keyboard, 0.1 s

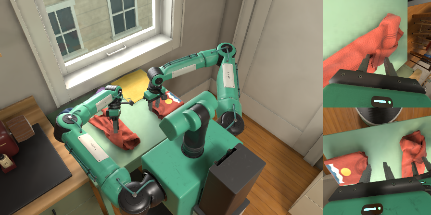R -36 1014 929, -6 100 -6, -76 -9 -65, 36. L -240 1109 849, 3 85 -53, 4 -53 -85, 43. Base. Camera 1912, 0 74 67, 100 -1 0

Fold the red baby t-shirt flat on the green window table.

L> x9
